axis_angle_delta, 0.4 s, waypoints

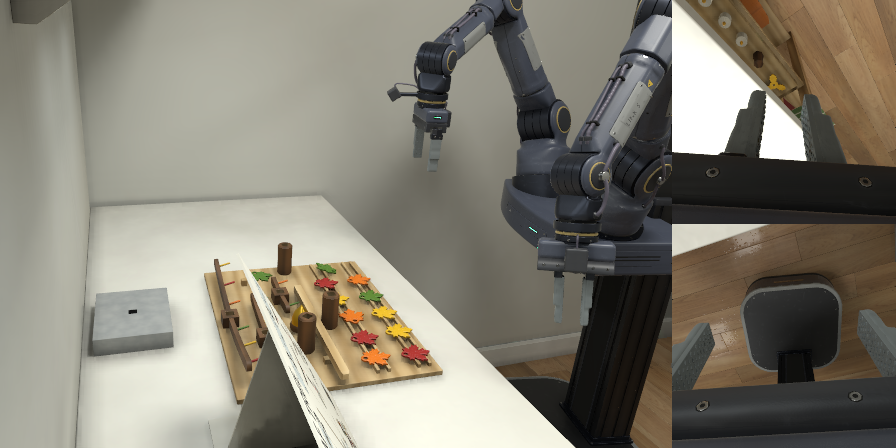R 446 4 255, 0 0 -100, 0 -100 0, 110. L 343 521 139, 0 26 -97, -88 46 12, 27. Base. Camera 866 1290 591, -16 -92 -36, -99 15 6

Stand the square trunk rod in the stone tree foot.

right position: 0.0 0.0 0.0
left position: -0.7 3.5 -3.6; rotation: 0.25 -0.13 0.96 13.0
